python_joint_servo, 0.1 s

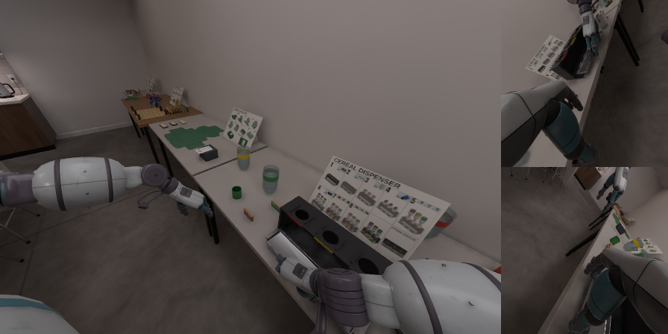R joints 105 40 -120 132 -160 52 -133, 491 -10 39, 26 -15 -96, 41 91 -3, 103, tips 22 -4 153, 30 120 154, 6 120 155. L joints 61 88 -59 112 108 -40 -67, 558 437 110, 21 7 -97, -31 95 1, 59, tips 21 -3 153, 21 -112 154, 9 -54 93. Torso joints 482. Base. Camera 196 34 684, 76 33 -56, 39 -92 0
right.servo_j([1.825, 0.703, -2.093, 2.301, -2.789, 0.911, -2.316])
right.gripper.move(0.103)
right.move_thumb(0.022, -0.004, 0.153)
right.move_index(0.030, 0.120, 0.154)
right.move_middle(0.006, 0.120, 0.155)
left.servo_j([1.059, 1.528, -1.030, 1.963, 1.886, -0.700, -1.172])
left.gripper.move(0.059)
left.move_thumb(0.021, -0.003, 0.153)
left.move_index(0.021, -0.112, 0.154)
left.move_middle(0.009, -0.054, 0.093)
torso.move(0.482)
base.move(0.000, 0.000, 0.000)

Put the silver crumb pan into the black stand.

right.servo_j([1.844, 0.723, -2.098, 2.276, -2.765, 0.866, -2.343])
right.move_thumb(0.021, -0.003, 0.153)
right.move_index(0.030, 0.119, 0.155)
right.move_middle(0.006, 0.120, 0.154)
left.servo_j([1.059, 1.528, -1.030, 1.963, 1.885, -0.700, -1.170])
left.move_thumb(0.021, -0.004, 0.153)
left.move_middle(0.009, -0.055, 0.092)
